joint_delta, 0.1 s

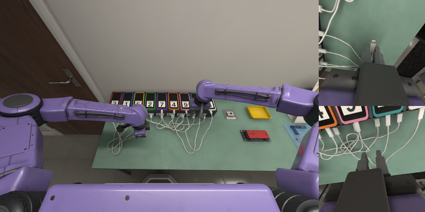R joints 104 48 59 108 -65 -80 80, 475 -203 952, 0 -1 -100, -1 -100 1, 22. L joints 89 38 68 121 -78 -84 26, 370 93 915, 0 0 -100, -99 -12 0, 11. Torso joints 837. Base. Head 0 55. Camera 122 0 1542, 57 0 -82, 0 -100 0

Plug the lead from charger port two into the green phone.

L507473503438525511631489 B500500500
